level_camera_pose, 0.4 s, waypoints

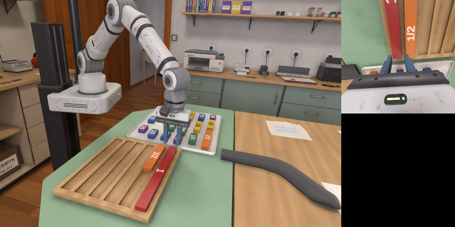R 25 370 657, -1 100 1, -96 -1 29, 34. Base. Camera 1295, 2 37 93, 100 -6 0
R506593414499600501404499529034 B500500500

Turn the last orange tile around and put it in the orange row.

R538594439499600501404499529034
